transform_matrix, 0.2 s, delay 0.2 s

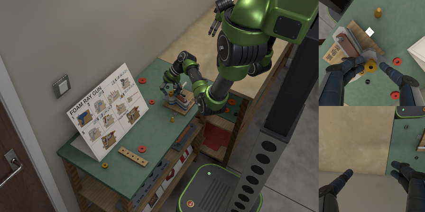R 421 -460 298, 23 -11 -97, -7 99 -13, 86, tips 0 -52 145, 12 52 147, -12 51 146. L 456 -46 93, -1 -1 -100, 76 65 -1, 34, tips 0 26 145, 12 -25 146, -12 -25 146. Base. Camera -116 1025 1281, 35 -59 -73, -84 -54 3
right matrix: -0.970 -0.073 0.233 0.421 -0.100 0.989 -0.106 -0.460 -0.223 -0.126 -0.967 0.298; gripper: 0.086; thumb: 0.000 -0.052 0.145; index: 0.012 0.052 0.147; middle: -0.012 0.051 0.146
left matrix: -0.646 0.763 -0.006 0.456 0.763 0.646 -0.015 -0.046 -0.008 -0.014 -1.000 0.093; gripper: 0.034; thumb: 0.000 0.026 0.145; index: 0.012 -0.025 0.146; middle: -0.012 -0.025 0.146
base: 0.000 0.000 0.000

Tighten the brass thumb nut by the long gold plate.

right matrix: -0.970 -0.073 0.233 0.421 -0.101 0.989 -0.107 -0.460 -0.223 -0.127 -0.967 0.297; gripper: 0.087; index: 0.012 0.051 0.147
left matrix: -0.645 0.764 -0.008 0.454 0.764 0.645 -0.014 -0.064 -0.006 -0.015 -1.000 0.097; thumb: 0.000 0.025 0.145
